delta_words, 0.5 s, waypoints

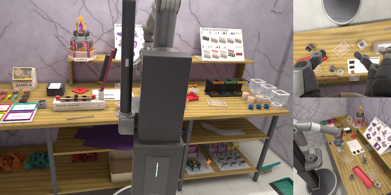R 33 448 1416, 1 100 1, -100 1 -4, 88, tips 0 -63 176, 30 125 157, 0 48 178, -30 125 157. Base. Camera 739, 3 40 92, 100 -7 0

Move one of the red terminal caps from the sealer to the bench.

R left 133 up 7 near 34 cw 10 tipleft 1 close 35t500519500i500500500m500484500r500500500 B500500500
